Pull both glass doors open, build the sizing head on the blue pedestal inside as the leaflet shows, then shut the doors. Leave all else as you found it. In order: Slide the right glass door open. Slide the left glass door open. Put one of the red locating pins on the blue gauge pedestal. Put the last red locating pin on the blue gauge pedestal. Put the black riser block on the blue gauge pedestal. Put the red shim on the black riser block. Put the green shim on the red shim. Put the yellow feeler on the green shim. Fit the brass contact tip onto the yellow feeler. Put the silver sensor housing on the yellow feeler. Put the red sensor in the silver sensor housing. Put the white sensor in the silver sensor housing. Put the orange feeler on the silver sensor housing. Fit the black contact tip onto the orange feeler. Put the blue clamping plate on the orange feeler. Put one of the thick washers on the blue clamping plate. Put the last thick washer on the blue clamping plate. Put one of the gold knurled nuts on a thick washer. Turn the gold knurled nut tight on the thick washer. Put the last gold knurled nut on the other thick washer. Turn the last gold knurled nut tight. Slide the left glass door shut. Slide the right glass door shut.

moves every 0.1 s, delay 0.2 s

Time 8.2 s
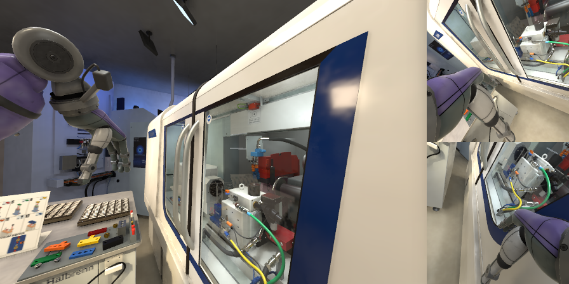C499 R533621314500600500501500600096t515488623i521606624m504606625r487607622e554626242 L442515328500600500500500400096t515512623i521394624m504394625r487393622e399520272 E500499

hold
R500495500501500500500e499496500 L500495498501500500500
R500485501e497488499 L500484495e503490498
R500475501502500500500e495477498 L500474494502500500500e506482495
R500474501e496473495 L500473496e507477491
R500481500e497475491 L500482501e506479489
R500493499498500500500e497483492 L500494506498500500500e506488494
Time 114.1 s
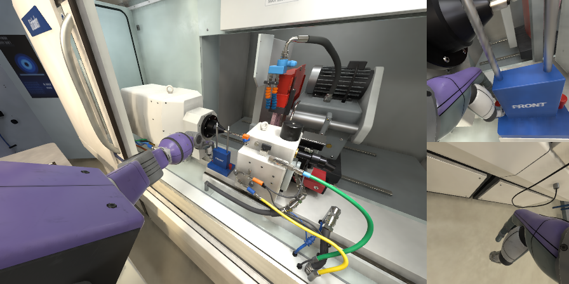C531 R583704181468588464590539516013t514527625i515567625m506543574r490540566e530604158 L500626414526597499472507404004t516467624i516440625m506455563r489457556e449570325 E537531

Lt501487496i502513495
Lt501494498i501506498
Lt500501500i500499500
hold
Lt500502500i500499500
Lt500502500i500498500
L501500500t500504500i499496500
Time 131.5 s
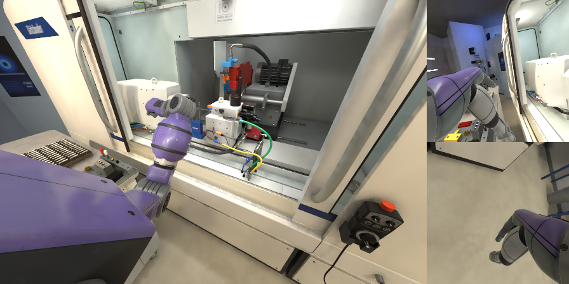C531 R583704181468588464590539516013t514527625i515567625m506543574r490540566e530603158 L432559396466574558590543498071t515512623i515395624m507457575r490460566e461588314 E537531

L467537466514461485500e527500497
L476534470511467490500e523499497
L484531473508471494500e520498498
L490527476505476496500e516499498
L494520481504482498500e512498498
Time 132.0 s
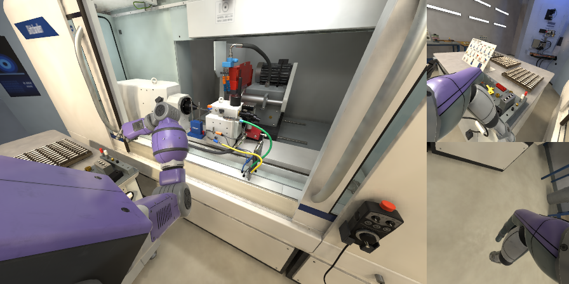C531 R583704181468588464590539516013t514527625i515567625m506543574r490540566e530603158 L412577379451571550576508564071t515512623i515395624m507457575r490460566e474588312 E537531

L496514486502488499500e509499498
L498508492501493499500
hold
hold
hold
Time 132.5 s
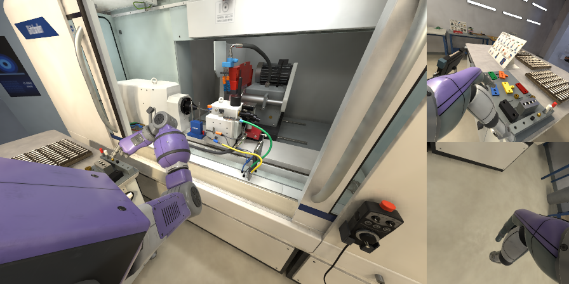C531 R583704181468588464590539516013t514527625i515567625m506543574r490540566e530603158 L410585371442571540559502581071t515512623i515395624m507457575r490460566e478588312 E537531

hold
B504499504
B514498515
B528495530
B544493546
B555491557
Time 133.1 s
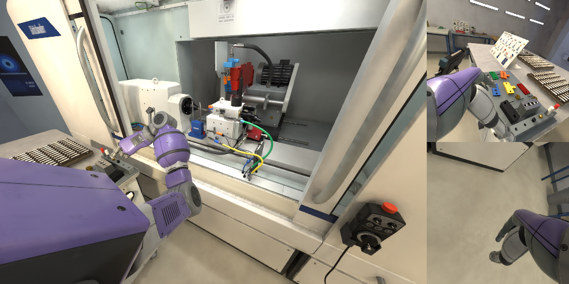C531 R584704181468588465591539516013t514527625i515567625m506543574r490540566e534603161 L410585372442571541559501581071t515512623i515395624m507457575r490460566e479588314 E537531

B560491563
B562491565
B557491560
B550492553
B538494541
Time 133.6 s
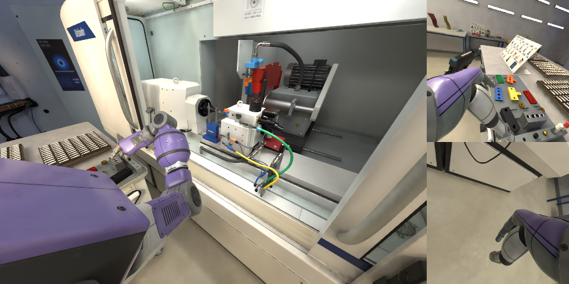C531 R583704181468588464590539516013t514527625i515567625m506543574r490540566e534604161 L409585371442571540559502581071t515512623i515395624m507457575r490460566e478588313 E537531

B523497525
hold
hold
hold
hold
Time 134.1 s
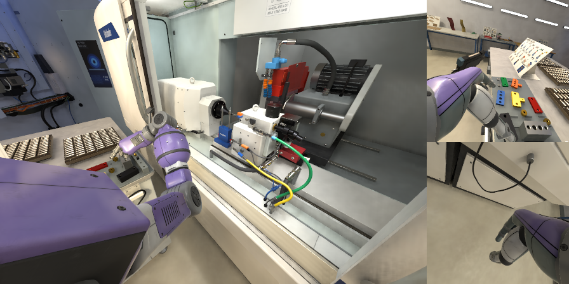C532 R583704180468588464590540516013t514527625i515567625m506543574r490540566e530603158 L409585371442571540559502581071t515512623i515395624m507457575r490460566e478588311 E537531

hold
hold
hold
hold
hold
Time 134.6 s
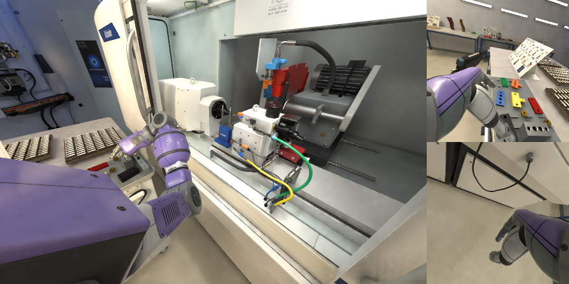C531 R583704181468588464590539516013t514527625i515567625m506543574r490540566e530603158 L410585371442571540559502581071t515512623i515395624m507457575r490460566e478588312 E537531

hold
L500514500t500497501i500502501
L500529499
L500543498
L499549498
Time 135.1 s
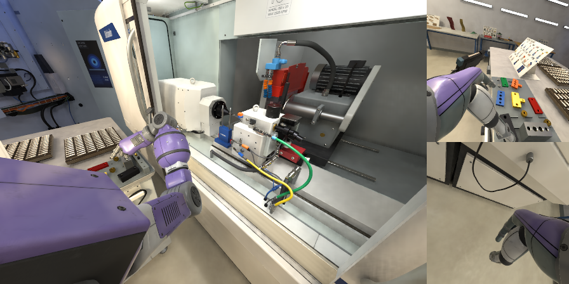C531 R583704181468588464590539516013t514527625i515567625m506543574r490540566e530603158 L410589371442571540559502581069t515511623i515396624m507457575r490460566e478590310 E537531

L499549498
L499545498
L500536498
L500528498500499500500
L500516499
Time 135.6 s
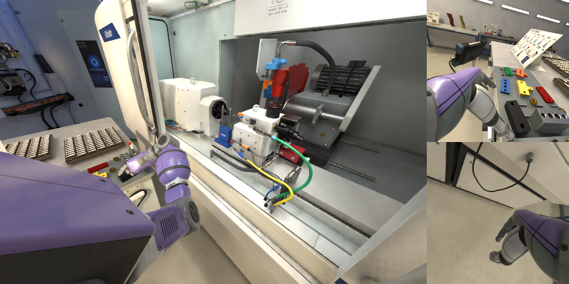C531 R583704181468588464590539516013t514527625i515567625m506543574r490540566e530603158 L409612370442571540559502581067t515509624i515397625m507457575r490460566e477596303 E537531

L500506500500500500500
hold
hold
hold
L488501508
L475502516
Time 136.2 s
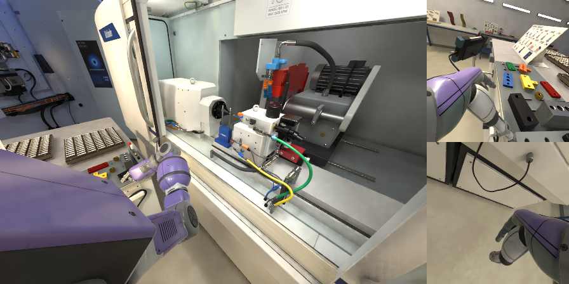C531 R583704181468588464590539516013t514527625i515567625m506543574r490540566e530603158 L409617370442571540558502581067t515509624i515397625m507457575r490460566e476597302 E537531

L468503520500501500500
L470505519
L477508515
L485511509
L493514505
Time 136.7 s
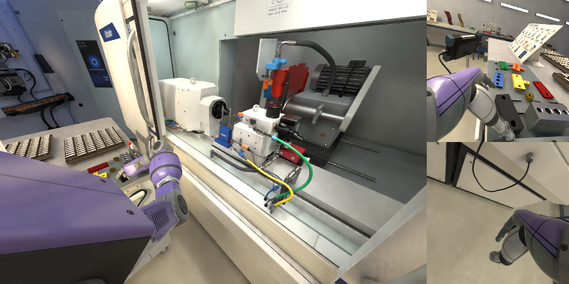C531 R583704181468588464590539516013t514527625i515567625m506543574r490540566e530603158 L397619378442571540559502581067t515509624i515397625m507457575r490460566e466592310 E537531

L497517502
L500515501t494497501
Lt490495501
hold
Lt487493502
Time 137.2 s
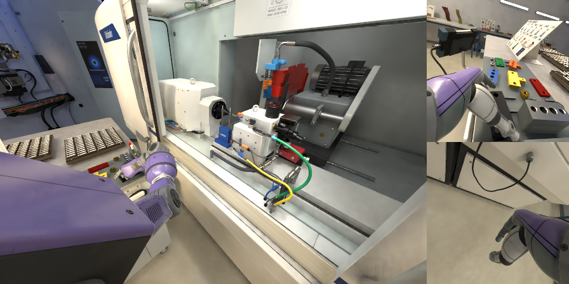C531 R583704181468588464590539516013t514527625i515567625m506543574r490540566e530604159 L394623380442570543559499581072t526514622i515397625m507457575r490460566e463591311 E537531

Lt486492502i500505501
Lt489491502i500507501
Lt489492502i500507501
Lt490494502i500505500
Lt489490502i500502500
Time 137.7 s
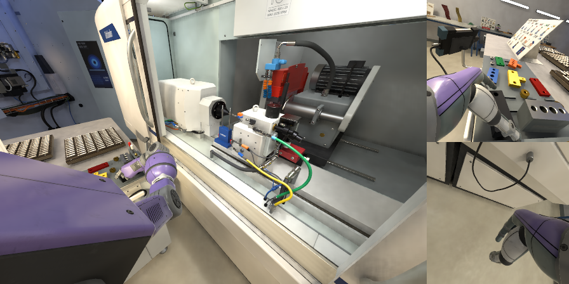C531 R583704181468588464590539516013t514527625i515567625m506543574r490540566e530604159 L394623380443569543559498581068t526513623i515403626m507457575r490460566e463591311 E537531

Lt489489502i500499500
Lt489494502
Lt489489502
L499508500
Lt488494502
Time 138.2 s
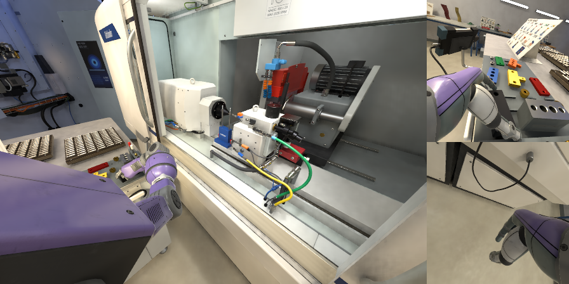C531 R583704181468588464590539516013t514527625i515567625m506543574r490540566e530604159 L394623380443570543559499580068t527513623i515403625m507457575r490460566e463591311 E537531

Lt488492502
hold
Lt489493502
Lt488491502
Lt489488502
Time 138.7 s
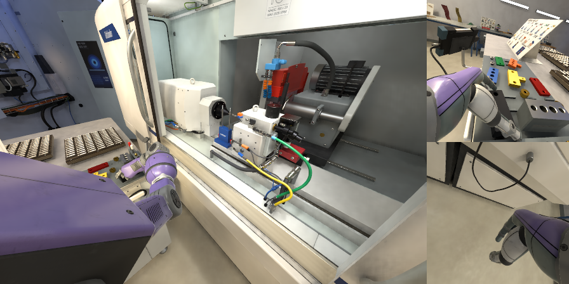C531 R583704181468588464590539516013t514527625i515567625m506543574r490540566e530604159 L394623381443570543559499581068t527513622i515403626m507457575r490460566e463591311 E537531

hold
hold
Lt488489502
Lt488490502i500501500
hold
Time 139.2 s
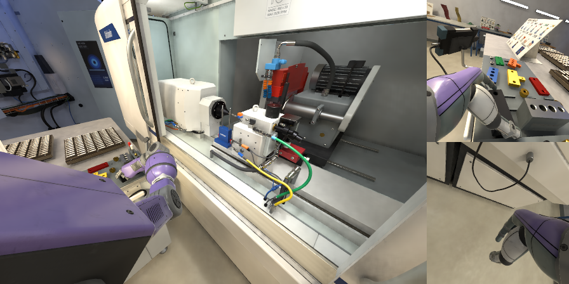C531 R583704181468588464590539516013t514527625i515567625m506543574r490540566e530604159 L394623381443569544559499580065t528510623i515402625m507457575r490460566e463591311 E537531

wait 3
Lt488490502i500505501m500500499
Lt488480504i500515502m500500498r500499498
Lt490467503i501528501m500500497r500500497
Lt491457501i502535498m500500497r500500497
Lt494467498m500500497r500500497
Lt494466498i502530497m500500497r500500497
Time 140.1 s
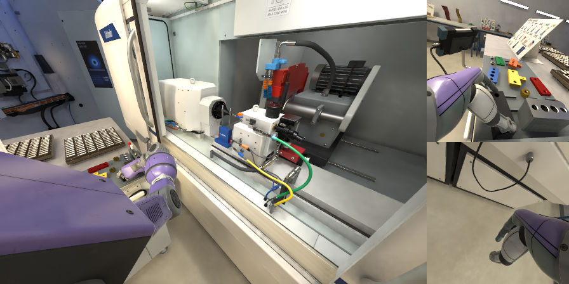C531 R583704181468588464590539516013t514527625i515567625m506543574r490540566e530603159 L394624380443570542559500581051t524500625i515411627m507457572r490460563e463591311 E537531

Li502529497m500500497r500500497
Lm500500497r500499497
Lm500500497r500499497
hold
L500503500m500500497r500499498
L500493500
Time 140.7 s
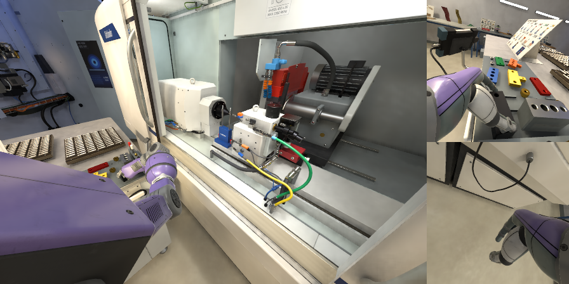C531 R583704181468588464590539516013t514527625i515567625m506543574r490540566e530604159 L394624380442570542559500581051t524500625i515411627m507457566r490459558e463591311 E537531

L500480500
L501463501m500499498r500499499
L502451503499501501500t503467498i503530497
L505447509500507501500
L507450515499513500500t506467498m500499500
L510455520499517500500
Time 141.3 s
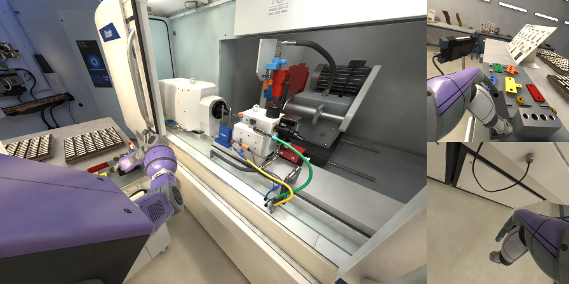C531 R583704181468588464591539516013t514527625i515567625m506543574r490540566e530603158 L394608381443571542560502580051t516500625i516411627m507456563r490457556e466588313 E537531

L510455523499518501500
L511458524500519501500
L511460524500519501500t504467498i501530497
L511463525500519500500
L511466525500519500500
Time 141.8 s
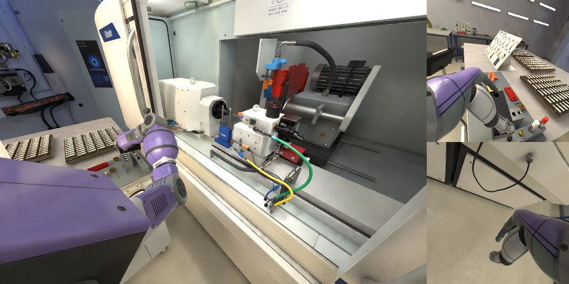C531 R583704181468588464591539516013t514527625i515567625m506543574r490540566e530603158 L400585393458571556582503558052t519500625i516411627m507455563r490457556e468583317 E537531

L511470525500519500500
L510474524500519500500
L509477523501519500500
L509482522501519500500
L509485521501519500500
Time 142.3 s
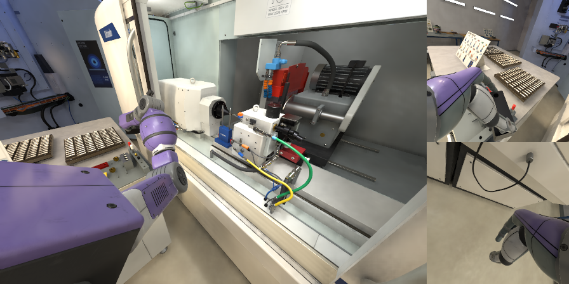C531 R583704181468588464590539516013t514527625i515567625m506543574r490540566e530603158 L406569406479572566596503527052t522500625i514411626m507455563r490457556e467576322 E537531

L509487522500519500500
L510489524500519500500
L510489526500519500500
L511490526501519500500
L511491528501519500500
